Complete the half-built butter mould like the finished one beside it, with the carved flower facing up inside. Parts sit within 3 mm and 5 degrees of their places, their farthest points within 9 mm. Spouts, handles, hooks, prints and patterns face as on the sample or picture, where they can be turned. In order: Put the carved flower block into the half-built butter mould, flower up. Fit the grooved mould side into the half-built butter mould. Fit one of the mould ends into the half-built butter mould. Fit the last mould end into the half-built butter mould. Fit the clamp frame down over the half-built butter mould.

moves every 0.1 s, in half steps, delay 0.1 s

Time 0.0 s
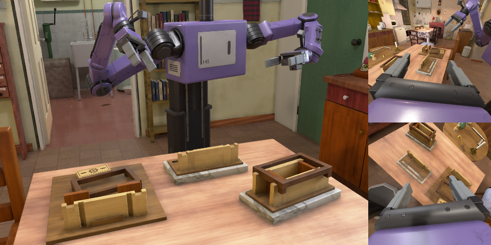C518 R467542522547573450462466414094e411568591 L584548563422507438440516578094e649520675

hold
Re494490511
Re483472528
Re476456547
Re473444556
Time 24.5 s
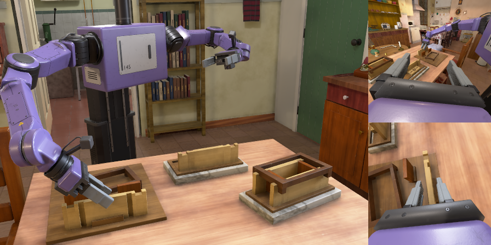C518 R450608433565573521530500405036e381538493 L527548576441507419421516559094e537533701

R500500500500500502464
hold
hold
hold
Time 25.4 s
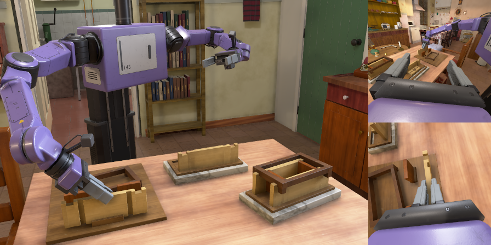C518 R450605433564574521530500405013e380537493 L527548576441507419421516559094e537533701

R500468502500500498500
hold
hold
hold
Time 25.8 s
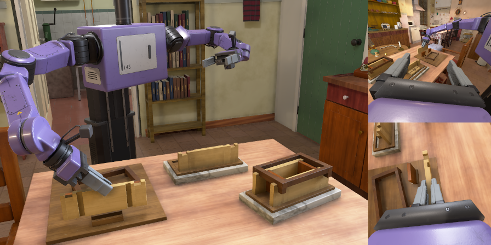C518 R450602433565573521530500405013e378535493 L527548576441507419421516559094e537533701

hold
R500486500
R500470502
R507444509
R517428524
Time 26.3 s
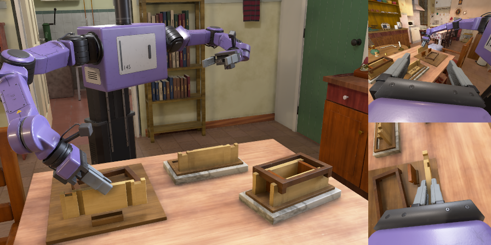C518 R450600433565573520530500405013e378535493 L527548576441507419421516559094e537533701

R538422550
R558432578
R574450598
R584468609e469498512
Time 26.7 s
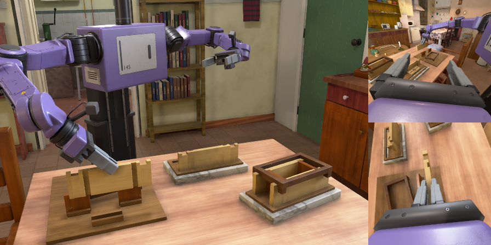C518 R456587441565574520530500405013e370530496 L527548576441507420421516559094e537533700

R588480612e481502506
R588488616502498500500
R588492616
R588492616
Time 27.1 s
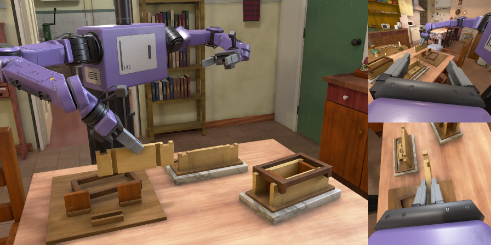C518 R469584458565574520530500405013e368531497 L527548576441507420421516559094e537533701

R588494616
R588492616
R588494616
R586494617
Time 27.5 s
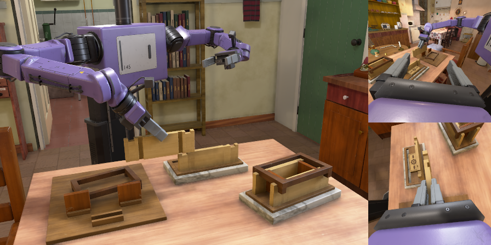C518 R486583479564574521531500405013e373529495 L527548576441507419421516559094e537533701

R586496615
R584498613
R581506605
R574516598
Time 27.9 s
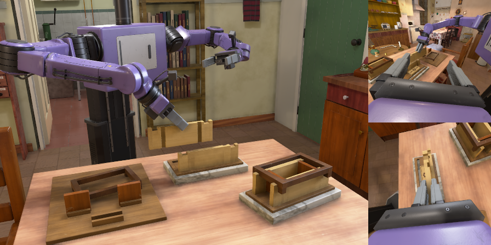C518 R498583496564574521531500405013e381527492 L527548576441507419421516559094e537533700

R562532583502498500500e569506490
R550546568
R534558546
R519566528
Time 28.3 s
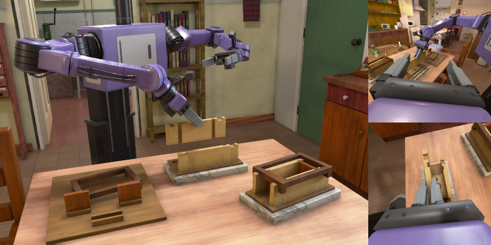C518 R511589512564573522532501405013e395528490 L527548576441507419421516559094e537533701

R507564511
R502556504
R500540500
R500526498
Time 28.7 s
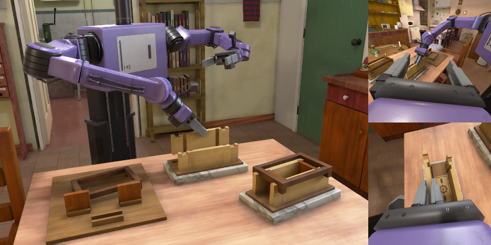C518 R512599514564573522532501405013e399531490 L527548576441507419421516559094e537533701

hold
R498504500
R498500500
hold
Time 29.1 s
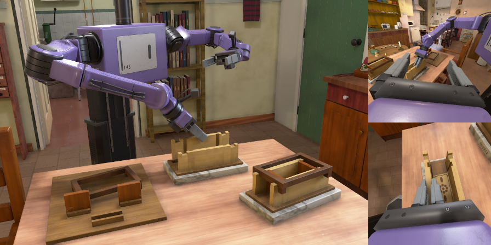C518 R512601514564573522532501405013e399532490 L527548576441507419421516559094e537533701

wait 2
R500502498
R500504498
R500508498
R500510498498500498500
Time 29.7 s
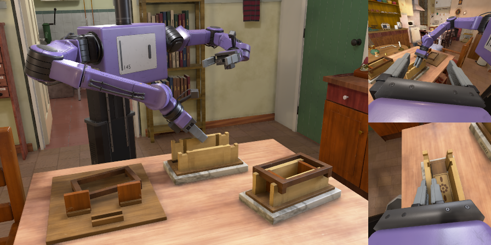C518 R512602514564573522532501405013e399532490 L527548576441507419421516559094e537533701

R500512498
R500512498
R500510500500500500500
R500510500
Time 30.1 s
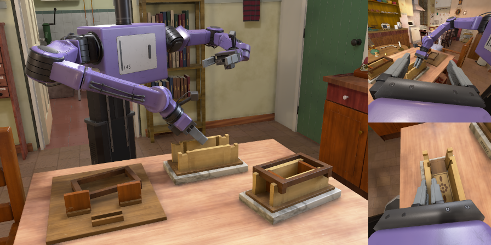C518 R512604513565573522532500405013e400533490 L527548576441507419421516559094e537533701

R500510500
R500510500
hold
hold
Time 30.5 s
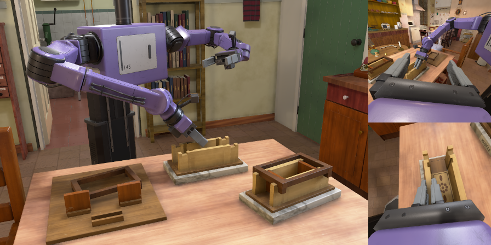C518 R513605513564573522532500405013e400534490 L527548576441507419421516559094e537533701

hold
hold
R500502500500500500522
hold
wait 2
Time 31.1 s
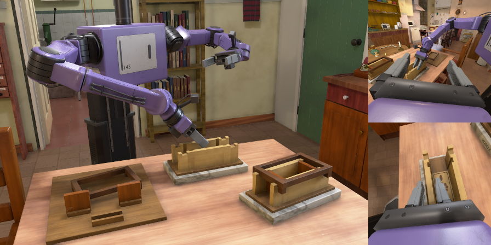C518 R512606513564573522532500405035e400534490 L527548576441507419421516559094e537533701

R498494500
R496482500
R494464499
R494446497
